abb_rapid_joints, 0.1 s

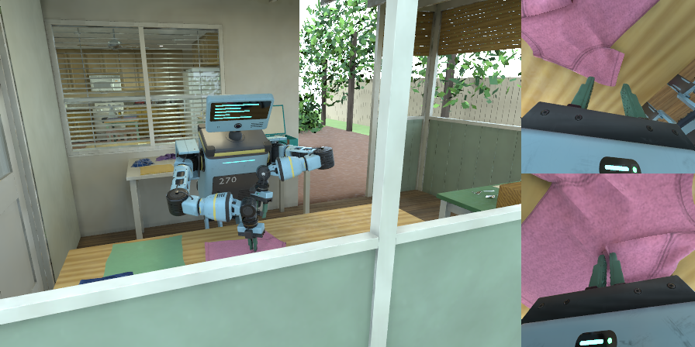R joints 96 20 -83 89 -101 85 104, 489 -41 819, -9 12 -99, 60 80 4, 8. L joints 121 26 -102 133 81 -74 43, 327 48 907, 6 -13 -99, -90 -43 0, 49. Torso joints 414. Base. Camera 1818 -474 1547, -91 32 -26, 34 94 -2
T_ROB_R: MoveAbsJ [95.8,20.1,-83.2,88.8,-101.3,85.1,104.1], vmax, fine, tool0;
T_ROB_R: g_MoveTo 7.8;
T_ROB_L: MoveAbsJ [121.3,26.2,-102.0,133.2,81.1,-73.8,43.4], vmax, fine, tool0;
T_ROB_L: g_MoveTo 48.5;
Set_torso [414.0];
Set_base [0.0,0.0,0.0];

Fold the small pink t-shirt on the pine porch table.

T_ROB_R: MoveAbsJ [95.6,20.0,-83.0,88.4,-101.3,84.6,103.7], vmax, fine, tool0;
T_ROB_R: g_MoveTo 2.8;
